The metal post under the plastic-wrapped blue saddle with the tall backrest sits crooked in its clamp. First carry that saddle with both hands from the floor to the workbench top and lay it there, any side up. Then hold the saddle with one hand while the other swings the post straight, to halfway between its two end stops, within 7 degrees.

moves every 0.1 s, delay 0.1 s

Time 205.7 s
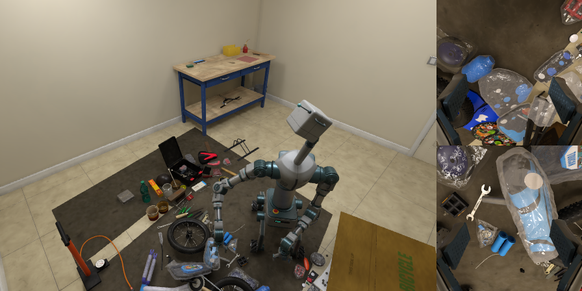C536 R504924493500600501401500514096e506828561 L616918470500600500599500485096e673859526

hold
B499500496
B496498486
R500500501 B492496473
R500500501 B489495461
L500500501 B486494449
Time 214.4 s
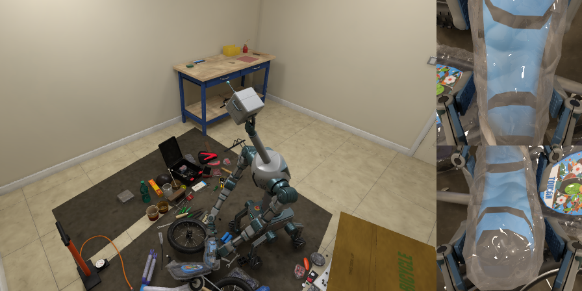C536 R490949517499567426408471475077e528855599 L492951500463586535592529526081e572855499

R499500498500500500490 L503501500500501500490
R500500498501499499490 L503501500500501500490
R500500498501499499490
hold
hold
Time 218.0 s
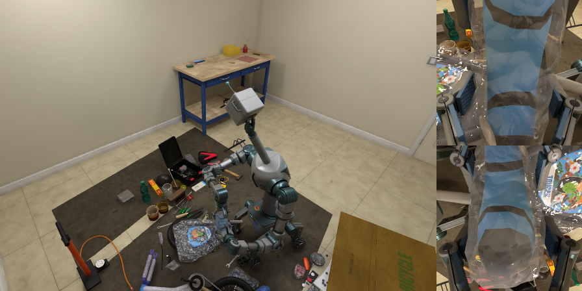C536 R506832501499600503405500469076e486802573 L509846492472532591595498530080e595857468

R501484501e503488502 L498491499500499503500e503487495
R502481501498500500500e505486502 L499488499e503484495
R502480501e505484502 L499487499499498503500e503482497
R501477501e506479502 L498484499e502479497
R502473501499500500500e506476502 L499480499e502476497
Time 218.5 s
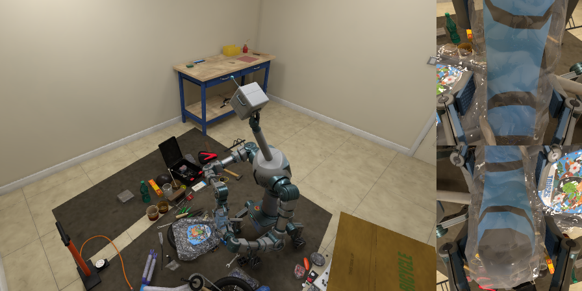C536 R506824501498600502405499469076e488793574 L508837492472532591595499530080e596847465

R502471501e507475501 L499478499e502475497
R502469501e507474501 L498476499500499503500e501474496
R502471501e507474502 L498478499e501475497
R502473501e506475502 L499480499e501476499
R502475501e506477503 L499482499499498502500e502477500
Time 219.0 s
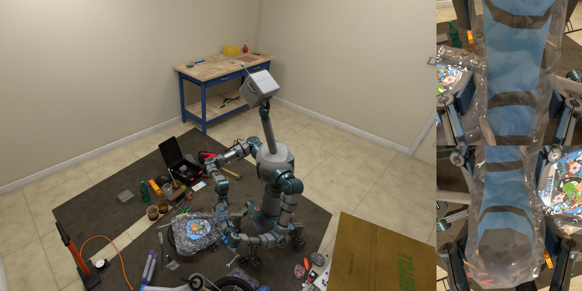C536 R506810501497600502405498470076e492779574 L508824492472531591596499529080e597833463

R502475501e506477503 L499482500e501477501
R502475501e506476502 L499482500e501477501
R501476501e506477502 L498483499e501476501
R502476501e506477502 L498483499e501476500
R502476501e506477502 L499483500e501477501
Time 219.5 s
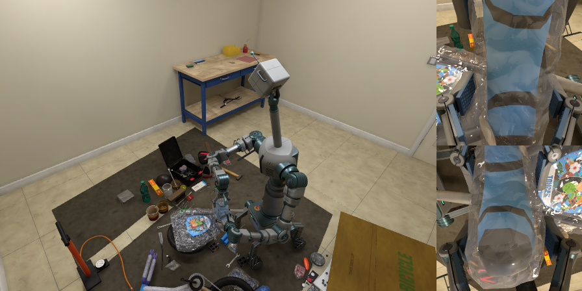C536 R506801501497600502405498469076e495769575 L508814492472531591595499530080e597823463

R502475502e506477501 L499482500e501477501
R502475502e506477501 L499482500e501477501
R502475501e506476501 L499482499e500477501
R502476501e506477500 L499483499e500477501
R502475501e506477500 L499482500e500477501
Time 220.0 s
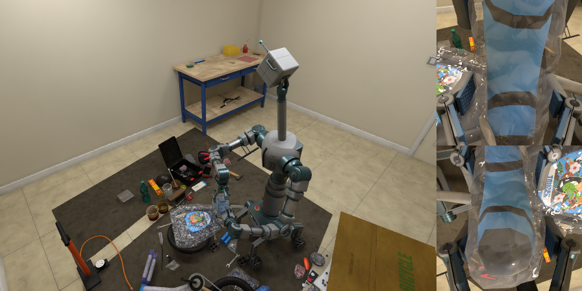C536 R506788501497600502405498469076e499755577 L508802492472531591595499530080e598807463

R502475501e506477500 L499482500e500477501
R502475501e505477500 L499482500e500477501
R502476502e505477500 L499483500e500477501
R502476501e505477500 L499483500e500477501
R502474501e505477499 L499482499e500477501
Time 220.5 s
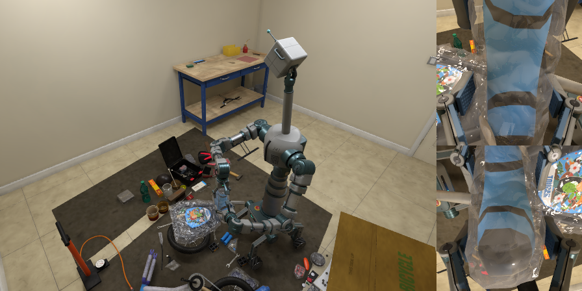C536 R506778501497600502405498469076e502743577 L508791492472531591595499530080e599794463

R502474501e505477499 L499482499e500477501
R501475502e505477500 L499483500e500477501
R502475502e505477499 L499482500e500477501
R502475502e505477499 L499482500e500477501
R502474501e504477499 L499482499e499477501
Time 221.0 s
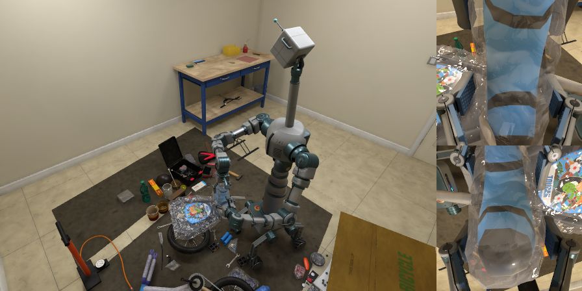C536 R506766501497600502405498469076e504731578 L508780492472531591595499530080e599782464

R502476501e504478498 L499483499e499478501
R502475501500500498500e504478498 L499483500e499478501
R502474502e504478498 L499482500e500478501
R502474502e504478499 L499482500499498502500e500478501
R502475502e503478499 L499483500e500478501
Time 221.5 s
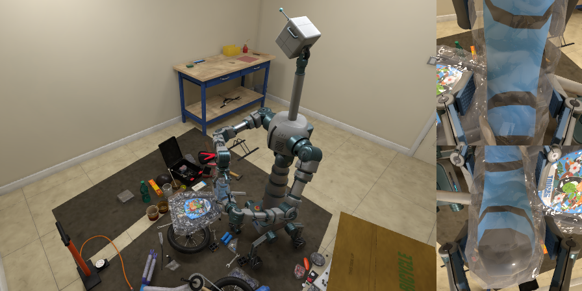C536 R506756501498600502405499469076e506720578 L508769492472531591595499530080e600769464

R502476501e503478498 L499483500e500478501
R502475501e503478498 L499483499e500478501
R502473502e503478498 L499481500e499478501
R502474502e503479498 L499481500e499478501
R502474502e503479498 L499482500e499478500
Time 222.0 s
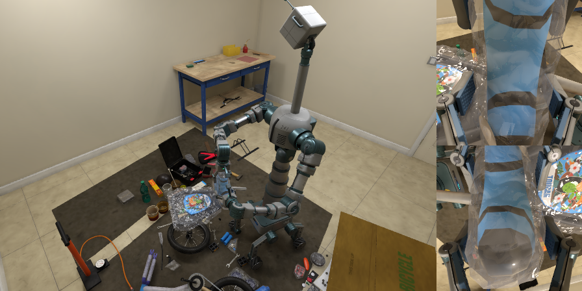C536 R506745501498600502405499469076e508709578 L508758492472531591595498530080e600757464

R502475502e503479498 L499482500e499478500
R502475501e503479498 L499483500e499478500
R502477502e503480498 L499484500e500479501
R502479502e503481498 L500487500e500479501
R502483502e503485498 L499490500e500483501
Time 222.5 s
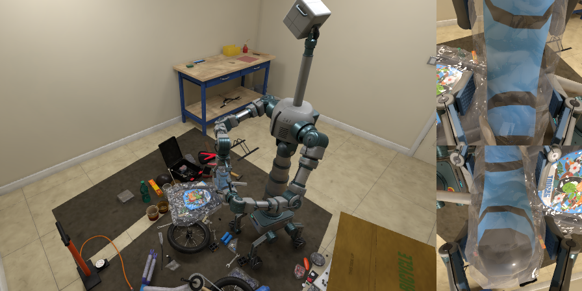C536 R506735501498600502405499469076e509699578 L508748492472531591595498530080e600745464

R502486501e503493498 L499493500e499489500
R502489501e502497497 L499497500500499502500e499495500
Re501498498
L499501499499498502500
hold
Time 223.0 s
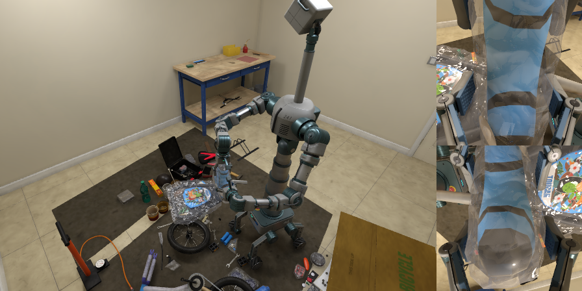C536 R506733500498600502405499469076e510698577 L508746492472531591595498530080e600742464

R502493502499500499500
hold
L499501500
R502490502e501494498 L499497500e499495500
R502482502e503490497 L499490500e499487499
R502474501e504484496 L499482499e499480499
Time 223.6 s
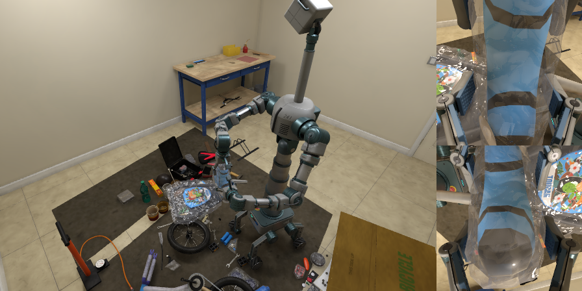C536 R506731501499600502405500469076e510697577 L508744492472531591595498530080e601742464

R503470502e504481495 L500477499e499477498
R503469502e503479496 L500476500e499477498
R502471502e502479496 L499478500e499478499
R501474502e502480496 L499481500e499479500
R502474502e502480497 L499482500e499479500
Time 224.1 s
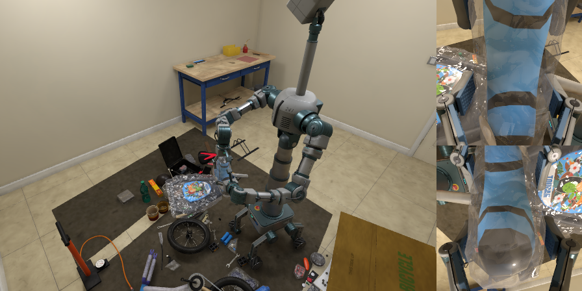C536 R506717501499600502405499469076e512687576 L508730492472531591595498530080e601728462

R502474502e502479496 L499481499e499478499
R502474501e502479496 L499481499e499478499
R502475502e503481496 L499482500e499479500
R502478502e503483497 L499486500e499480501
R502485502e503488497 L499493500e500485501
